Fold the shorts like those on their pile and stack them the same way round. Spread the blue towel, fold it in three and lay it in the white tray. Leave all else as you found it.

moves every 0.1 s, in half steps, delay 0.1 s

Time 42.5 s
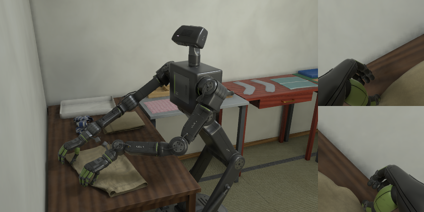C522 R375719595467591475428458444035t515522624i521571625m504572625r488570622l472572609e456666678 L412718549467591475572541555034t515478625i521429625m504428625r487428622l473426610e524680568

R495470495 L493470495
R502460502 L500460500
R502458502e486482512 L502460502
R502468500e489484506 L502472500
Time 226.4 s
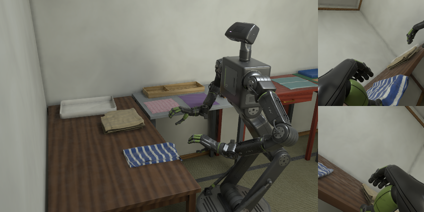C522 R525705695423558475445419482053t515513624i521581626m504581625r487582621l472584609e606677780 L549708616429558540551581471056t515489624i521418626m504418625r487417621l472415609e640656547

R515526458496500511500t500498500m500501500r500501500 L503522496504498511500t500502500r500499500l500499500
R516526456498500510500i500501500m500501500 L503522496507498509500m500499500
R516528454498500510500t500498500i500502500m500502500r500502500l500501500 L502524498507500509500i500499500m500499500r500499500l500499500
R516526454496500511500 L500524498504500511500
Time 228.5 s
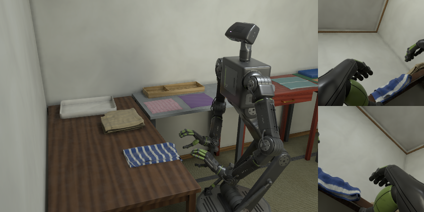C522 R537725660407524471477403493067t515506624i521588626m504588625r487589621l472589609e605699738 L550725613415524546522597489067t515494624i521412626m504412625r487412621l473410609e633679563

R498502502
hold
R498500502
hold
hold
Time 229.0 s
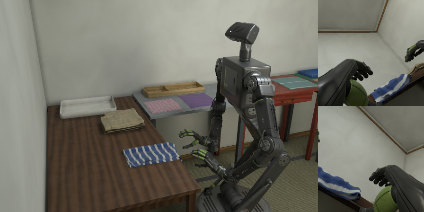C522 R537726660407524471477403493067t515506624i521588626m504588625r487589621l472589609e605699737 L550725613415524546522597489067t515494624i521412626m504412625r487412621l473410609e633679563

R498500502500500502500 L495500503500500502500i500499500r500499500l500499500
R494500499t500499500l500502499 L491502505501500504500
R489502494497500504500 L486504508503498507500
R484504489497500504500i500501500m500501500r500501500 L480506509503498507500t500501500m500499500r500499500
R482506487499500504500 L476508510
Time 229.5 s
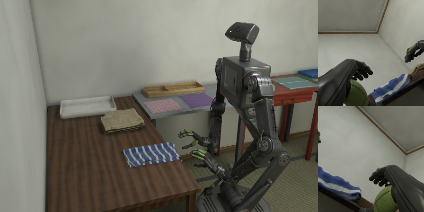C522 R536726659407522471479403493068t515505624i521588626m504588625r487589621l473588609e604699736 L549726613414521546519598490067t515494624i521412626m504412625r487411621l473410609e631681565

R480506486 L472510511501500504500
R478504486499500504500 L472510511503498505500
R478504488t500499500 L471506513503498505500t500501500i500499500m500499500r500499500l499498499
R478504488497500504500 L474504512501498504500
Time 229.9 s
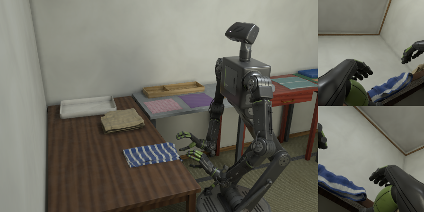C522 R531727656406519471482402494068t515505624i521589626m504589625r487589621l473588610e600699730 L543728615413517546515598492068t515495624i521412626m504411625r487411621l473410609e626685571

R480502488 L474504510501500504500
R479500490500500502500 L476502510501500504500
R479500492500500502500 L476500510
R477498492 L476498510500498502500
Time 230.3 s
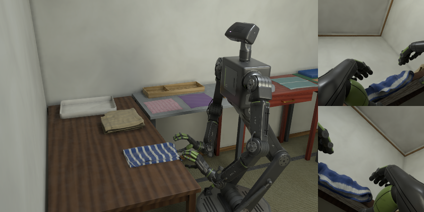C522 R527728653406517471484401495069t515505624i521589626m504589625r487589621l473588610e596699725 L537729617412514546512599494070t515496624i521411626m504411625r487410621l473412609e621688576

R477498490 L474498508
R477498492500500502500 L474498510502498500500
R479498492 L476498508t500501500i500499500
R481498493 L480498509502500502500
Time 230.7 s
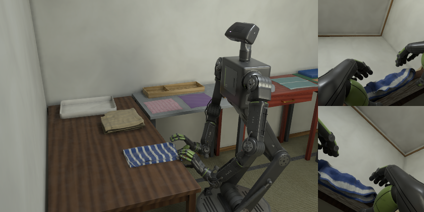C522 R521728651406516471485401495069t515505624i521589626m504589625r487589621l473588610e592699721 L531729619412513545511599494070t515496624i521411626m504411625r487410621l473412609e617689580

R485500495500500502500 L483498505
R488498498 L487498506500498502500
R492498499 L493498503
L497498504
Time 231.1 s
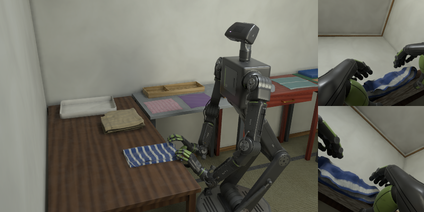C522 R518728649406514471486401495069t515505624i521589626m504589625r487589621l473588610e590698718 L527729620411511545510599495071t515496624i521410626m504411625r487410621l473412609e614690583

R500498500498500502500
L502498502
hold
R502498502
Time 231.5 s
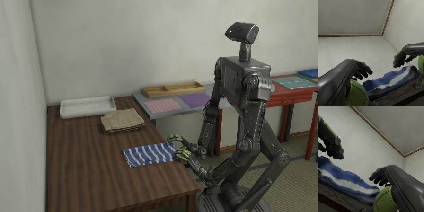C522 R517728649405514470487401496069t515505624i521589626m504589625r487589621l473588610e589698716 L527729620411511544510599495071t515496624i521410626m504411625r487410621l473412609e613690583

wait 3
L502498502
hold
hold
R502496502t500503500m500499500r500498500l499502499 L502494502t500497500m500501500r500502500l500498499
R502494502t501509500i500497500m500498500r500496500l499500500 L502492502t501490500i500503500m500503500r500504500l499500500
R502494502t500505500i500499500m500499500 L502492500t500496500m500504500l499500500
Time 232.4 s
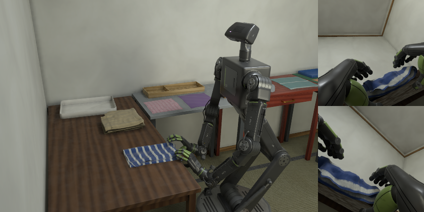C522 R517728649405514470487401496069t515505624i521589626m504589625r487589621l473587610e589698717 L527729620411511544510599495070t515496624i521410626m504411625r487410621l473412610e614690583

R502494502t501513500i500493500m500495500r500496500l499499499 L502492500t500497500i500503500m500505500r500505500l499501499
R504494503t499500500i500496500l500501499 L502492500i500504500m500504500l500500499
R504494503t500501500i500496500m500495500r500496500l500502499 L504492503t500496500m500505500r500505500l500499499
R506494503t500501500i500499500m500499500r500495500l499498498 L506492503i500504500l499497498
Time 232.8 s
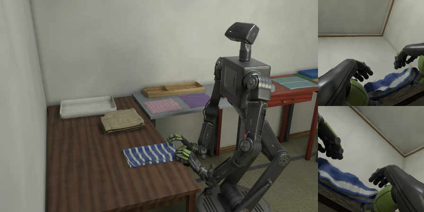C522 R517727649405514470487401496053t515515624i521583626m504584625r487584621l473583611e589698718 L527728620411511544510599495060t515490624i521414626m504416625r487416621l473417611e615690581

R506494503t500509499i500497499m500499499 L508492503t500496500i500504500m500505500r500505500l499495498
R506494503t500502500i500496500m500496500r500497500l499504498 L508492503t500497500i500504500r500503500l499492498
R506494503t500505500m500497500r500496500l500498499 L508494503t500496500i500504500m500504500r500504500
R506496503t501513498i500492500m500494500r500495500l500494500 L508494503i500505500
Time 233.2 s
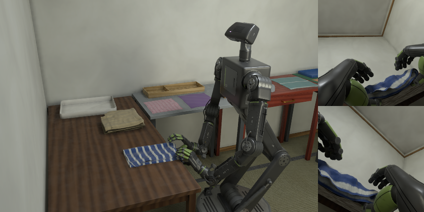C522 R518726649405514470487401496047t515519624i521580625m504581625r487579621l472582609e590698719 L528726620411511544510599495050t515486624i521419626m504422625r487421621l473415610e616689580

R506496503t500501500i500495500m500495500l500495500 L508494503t500495500i500503500r500505500e499496492
R506496503t500498500i500499500m500498500r500497500l500496500 L506494503t500497500i500504500m500503500r500503500l500503500
R504496503t500502500i500497500m500499500r500495500l500495500 L504494503t500493499i500505499r500505500l500516500
R504496503t500499500i500497500m500496500r500498500l500497500 L504494503t500497500i500504500m500504500r500502500l500504500
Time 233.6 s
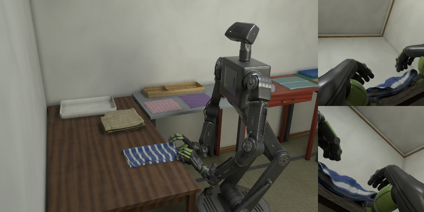C522 R519726649405514470487401496037t515523624i521574625m504575625r487574621l472577609e591698720 L530726621411511544510599495042t515481624i521424626m504425625r487426622l473411609e617689578

Rt500504500i500496500m500498500r500496500l500496500 Lt500494499i500504499m500502499r500505500l500509499
R502496502t499500501i500497500m500496500r500499500l500498500 L502494500t500498500i500503500m500504500r500502500l500503500
R502496502t500504500i500496500m500499500r500496500l500496500 L502494500t500495499i500504499m500502499r500504500l500511500
R502496502t501514497i500491498m500496499r500496500l500496500 L502494502t500499501i500503501m500503501r500502500l500504500
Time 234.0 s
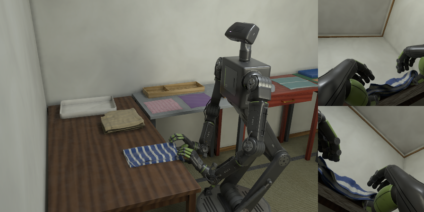C522 R520725650405514470487401496031t515525624i521570625m504573625r487570621l472572609e591698721 L530725621411511544510599495031t515475624i521430625m504429625r487430622l472424609e618688577

R502496502t500504500i500495500m500495500r500496500l500496500 L502494502t499498501i500503501m500504501r500504500l500504500
L500494502t499498501i500503501l500504500
Ri500501501m500496501 L500494500t500498499i500503499m500501499r500505500l500507500
Rt500502500i500498500m500499500r500495500l500496500 Lt501489497i500507498m500504498r500506500l500508500
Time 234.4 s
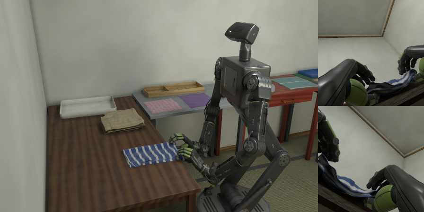C522 R520725650405514470487401496020t515531624i521564625m504567625r487566621l472567609e591698721 L530724621411511544510599495025t515473625i521433626m504433626r487434622l472430609e618688577

Rt500499500i501500500m500498500r500499500l501500500 Lt500496499i500503499m500502499r500505500
Ri500501500r500501500 Lt501492498i500505499m500503500
Ri500501500l500502500 Lt501488496i500507498m500503499
Lt501489497
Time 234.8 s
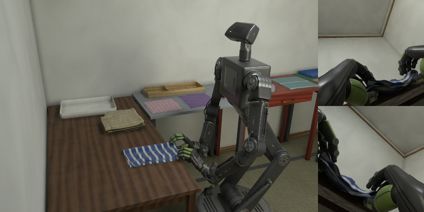C522 R520725650405514470487401496020t515530624i521564625m504565625r487564621l473566609e591698721 L530724620411511544510599495013t516466623i521439624m504436624r487440622l472438609e618688576

Lt499509503i500494502m500498501r500495500l500495500
R502496500 Lt499514504i500492502
Lt499513503i500493502r500496500
Lt500504501
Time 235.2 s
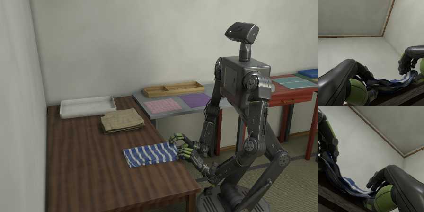C522 R520725650405514470487401496020t515529624i521564625m504564625r487565621l472567609e591698721 L530724621411511544510599495016t515468624i521437625m504436625r487437622l472434610e618688576

R502498502 Li501500500
Li500501500
Lt500499500
Rt500503500i500498500m500499500r500494500l500494500 Lt500496499i499502499r500506500l500506500
Rt501510497i500494498m500497499 L500498502t501489497i500506498m500502499
Rt500504499i500498499m500499499r500495500 Lt500496499i500502500m500501500
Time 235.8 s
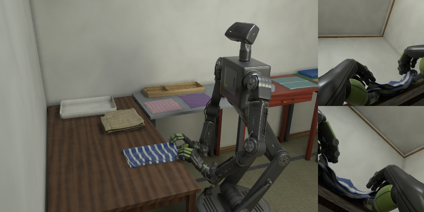C522 R520724650405514470487401496019t515530624i521564625m504564625r487564621l472566609e591698721 L530724621411511544510599495020t515471624i521436625m504435625r487437622l472435610e618688576

Rt501509498i500495499m500497499r500497500l500498500 Lt500491497i500505499m500503499
Rt501513496i500494498m500496499 Lt501486495i500508498m500504499
Rt501515495i499492498m500495499 Lt501484494i500509497m500505498r500501500l500501500
Rt502517493i499491497m500494499r500499500l501498500 Lt500506502i500498501m500499501
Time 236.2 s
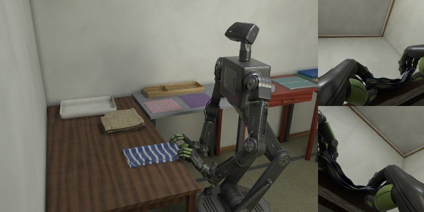C522 R520724650405514470487401496003t516541622i521557624m504561624r487558622l472561609e591698721 L530724621411511544510599495003t516459621i521443624m504438624r487441622l472439609e618688577

Ri499490497m500495498r500498500 Lt500496499i499504499m500501500r500502500l500502500
R500500502t501514494r500498500l500497500 Lt502485494i499510497m500504499r500502500
Rt501512495i500491497m501496499r500498500 L502500502t502482493i499511496m500506498r500502500
Rt502517492i500488496m501495499r500498500l500498500 Lt502481491i500512495m500505498r500502500l501502500
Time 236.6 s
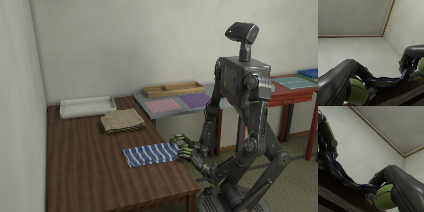C522 R520725650405514470487401496001t516542622i520558624m504558624r487556622l473558609e591698721 L530724621411511544510599495002t516458621i521443624m504441624r487442622l472441609e618688577

Rt502518492 Lt502480491i500513495m500505498r500502500
Rt502519491i499487495m500494498l500499500 Li499514495r500502500
Rt502521491i499486495m500493498r500499500l500499500 L500498502i499514495r500503499l500501500
Rt502521490l500499500 Lt502480490i499515494m501506498l500501500
Rt502522489i500485494m500493497r500498500l500498500 Lt503479490l500502500
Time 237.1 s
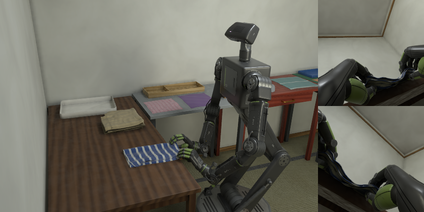C522 R520725650405514470487401496000t516542622i521557625m504557625r487554622l472556609e591698721 L530724621411511544510599495000t516457622i521442625m504442624r487444622l473443609e618688577

Rt502523489i499484494m500493497
Li499516494m500506498r501502500
Rr500499500
Rm501492497l500499500
Lt503478490i500516494m500506498r500502499l500501500
R500498502500500498500t503524489
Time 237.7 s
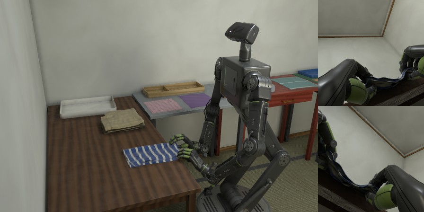C522 R520725650405514470487401496000t516542622i520557625m504556625r487552622l472554609e591698721 L530724621411511544510599495000t516458622i520443625m504443624r488445622l473445609e618688577

R500494502503500494500r500499500 L500494502499500496500t503477489i499517493m501507497r500503500
R500488502503500492500i500483494 L500488502497498493500r500503500l500501500
R498480502502500490500 L498478500495498491500
R496472501502500490500l500499500 L498472500494498489500t503477489
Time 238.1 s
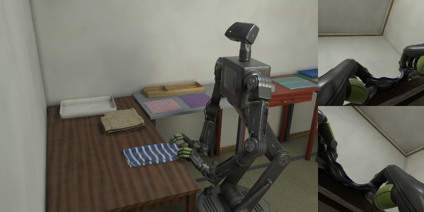C522 R520724650406517471483402495000t516542623i519558626m504556625r487551622l472553609e592699724 L530723621411514544512599494000t516458622i519443625m504443625r487447622l473446609e619687575

R496466501504500490500t503525488i501482493m500492497r500499500 L496464499494498489500
R496460501504500490500e520502526 L496460501495498491500
R494456501502500488500 L494456501495498491500
R492454501502500488500t501526488m501491496r500499500l501499500 L494456499495498491500
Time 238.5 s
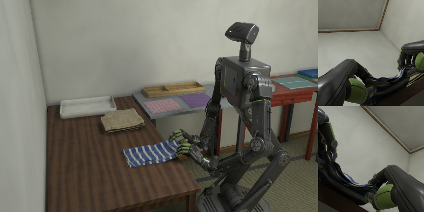C522 R518717649408525471476403492000t517541623i523556626m504556625r487551622l472552609e595699730 L529716620412522541520597491000t515457622i519443625m505443625r487448622l473447609e624683568

R492454499504500490500 L492454499495500491500
R492456499504500490500 L490454500495500491500
R490456500501498492500t501527487 L490454500495498491500
R490454500501498494500 L490456498495496491500
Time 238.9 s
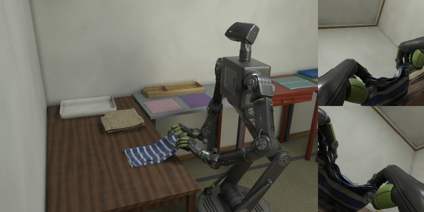C522 R517708649410534472468406490000t518541623i524556626m505556626r487550622l473552609e598699733 L527707620413530540527595487000t515457622i519443625m505443625r487448622l473447609e627677561

R486454498501500494500 L487454496497496491500
R485450495501500492500 L484450497497498491500e503480482
R481448495503500492500e498500489 L480446497495498491500e501480482
R478446496503500492500e483500493 L479444494495496493500e502486488
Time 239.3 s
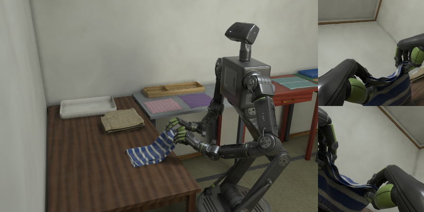C522 R514699648412539472463408488000t518541623i524556626m505556626r487550622l473551609e600699732 L524698619415537537534593486000t515457622i519443625m505443625r487448622l473447609e629673558

R476444496501498494500e473498493 L477446494497496493500
R477442494501498494500e464496496 L476444496497496491500
R477442494501500494500e454494494 L477442494497496491500
R477444492501500492500e444490496 L477444494495498491500
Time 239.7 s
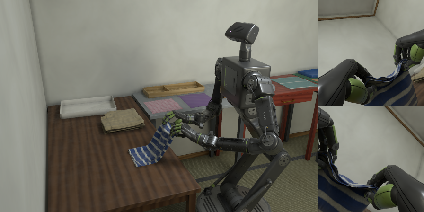C522 R509687646415544472458410486000t518541624i524556626m505556626r487550622l473551609e595699731 L519686617416543534540590484000t515457622i519443625m505443625r487448622l473447609e629671556

R477448494503498492500e448488493 L477446494495498493500e493506505
R479450494503498492500e460490487 L476446496497498493500e474480483
R479450494501500494500e465490480 L476448496497496493500e457452464
R475446494501500494500 L473448493497496493500
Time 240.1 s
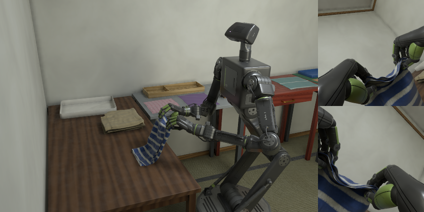C522 R503676644418549472453413484000t518541624i524556626m505556626r487550622l473551609e584697729 L514675615419549531546587483000t515457622i519443625m505443625r487448622l473447609e627671555

R471444493501498494500 L471448491499496494500
R469444493501498496500 L469446491499496496500
R471444491501498496500e435470487 L471444493497496495500
R471444493501500494500e424462491 L471442493497496493500
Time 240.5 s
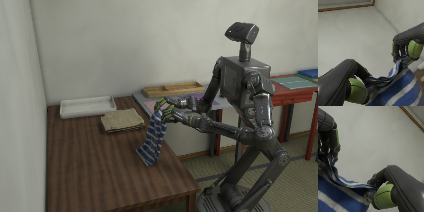C522 R497665642420553472450415483000t518541624i524556626m505556626r487550622l473551609e575693723 L507664613420553528550585483000t515457622i519443625m505443625r487448622l473447609e617658548

R471444493503500494500e436464485 L471444493499496494500
R473446493503498494500e442462484 L471446491499496496500
R477446494501498496500e441456492 L477446494499496496500e468438488
R481448495501500496500e446458493 L480448497499496496500e468428488
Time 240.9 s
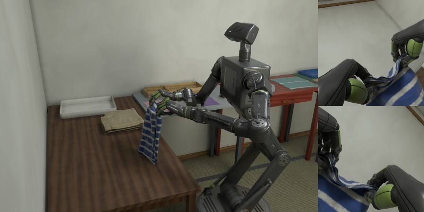C522 R490654639422557473446418481000t518541624i524556626m505556626r487550622l473551609e561685721 L500653611421556525554583483000t515457622i519443625m505443625r487448622l473447609e609647545

R484448497501500496500e458464485 L484446499499496496500e471418489
R488446498e462462487 L488446498e475406492
R490446498500500498500e456454494 L490442498498498500500e480398497
R492446499e458454495 L490442498498498500500e483396503
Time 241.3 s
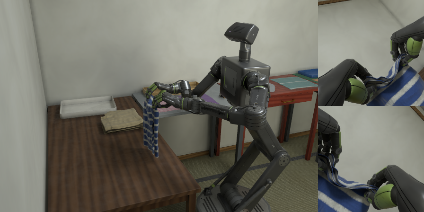C522 R486643638424559473444419480000t518541624i524556626m505556626r487550622l473551609e551677718 L496643609423559523557581484000t515457622i519443625m505443625r487448622l473447609e603629542

R492446501500500498500 L490442500498498498500e486394510
R492446499e469460489 L492442499e491396515
R494450499500498498500e466454496 L494448499498498498500e495406519
R496456499e472456499 L494454499e498416522
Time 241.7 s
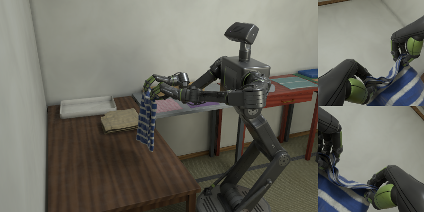C522 R484632637425560474443420480000t518541624i524556626m505556625r487550622l473551609e543668717 L494631609423560522558580484000t515457622i519443625m505443625r487448622l473447609e601607544

R498468502500500498500e483470495 L496466501498498498500e498434522
R498476502 L498474502e499448520
R500486502 L500486502
L502492502498498500500
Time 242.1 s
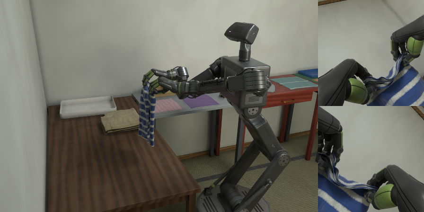C522 R483625637426561474442421479000t518541624i524556626m505556625r487550622l473551609e538661716 L493625608424561520560579484000t515457622i519443625m505443625r487448622l473447609e600592548

hold
hold
hold
hold
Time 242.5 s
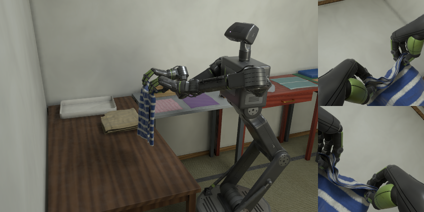C522 R483625636426561474442421479000t518541624i524556626m505556625r487550622l473551609e538661716 L493624608424562519560579485000t515457622i519443625m505443625r487448622l473447609e600591549

hold
R503498505
hold
hold
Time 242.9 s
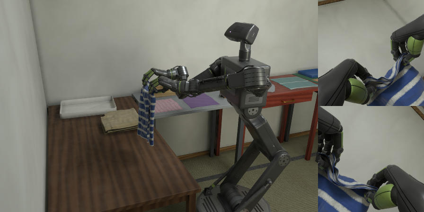C522 R483625637426561474442421479000t518541624i524556626m505556625r487550622l473551609e538661716 L493624608424562519560579484000t515457622i519443625m505443625r487448622l473447609e600591549

hold
hold
hold
hold
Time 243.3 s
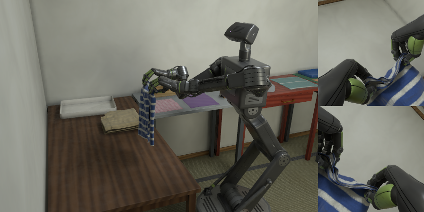C522 R483625637426561474442421479000t518541624i524556626m505556625r487550622l473551609e538661716 L493624608424562519560579484000t515457622i519443625m505443625r487448622l473447609e600591549

hold
hold
hold
hold
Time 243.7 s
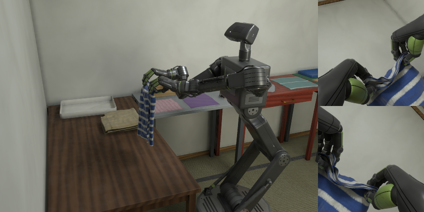C522 R483625637426561474442421479000t518541624i524556626m505556625r487550622l473551609e538661716 L493624608424562519560579484000t515457622i519443625m505443625r487448622l473447609e600591549

hold
hold
hold
hold
hold
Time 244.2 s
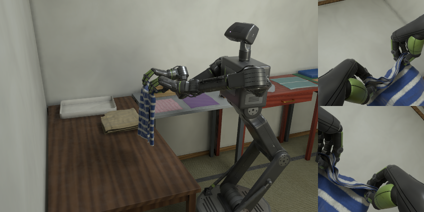C522 R483625637426561474442421479000t518541624i524556626m505556625r487550622l473551609e538661716 L493624608424562519560579484000t515457622i519443625m505443625r487448622l473447609e600591549

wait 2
B501500499
B505500496
R501498504 B512500492
B518500488
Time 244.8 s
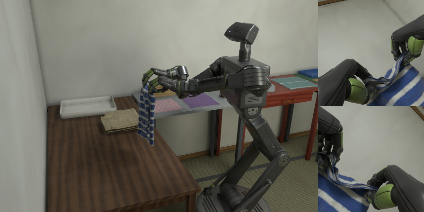C522 R482624638425561474442421480000t518541624i524556626m505556625r487550622l473551609e538661716 L492623609424562520559579484000t515457622i519443625m505443625r487448622l473447609e599591549

B524499484
L497500504 B529499480
B534499476
B539499472
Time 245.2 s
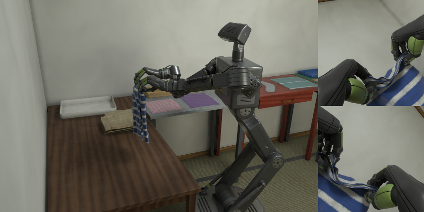C522 R469625643424561478441421483000t518541624i524556626m505556625r487550622l473551609e530661719 L477624614425562524559579481000t515457622i519443625m505443625r487448622l473447609e583591549

B543498469
B547498467
B550498465
B554498463
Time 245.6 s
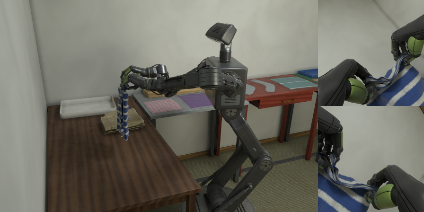C522 R448625656422561485440421488000t518541624i524556626m505556625r487550622l473551609e517661724 L453624625428562531557579475000t515457622i519443625m505443625r487448622l473447609e554591551

B556498461
B557497459
B558497459
B558497459
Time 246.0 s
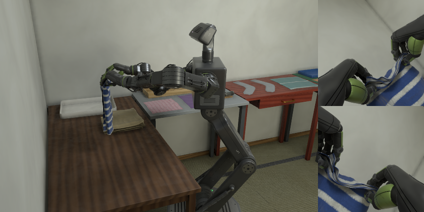C522 R423625674421561495439421496000t518541624i524556626m505556625r487550622l473551609e500661734 L424624643432562539553579469000t515457622i519443625m505443625r487448622l473447609e517590556

B558497459
B557497460
B555498461
B552498463
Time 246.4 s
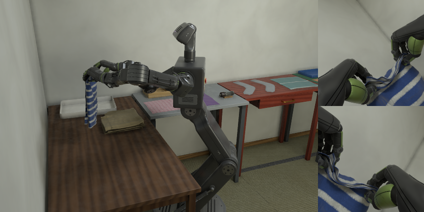C522 R400625696421561504439421503000t518541624i524556626m505556626r487550622l473551609e484661746 L398624665437562547549579462000t515457622i519443625m505443625r487448622l473447609e479590568

B550498465
B548498467
B543499470
B539499472
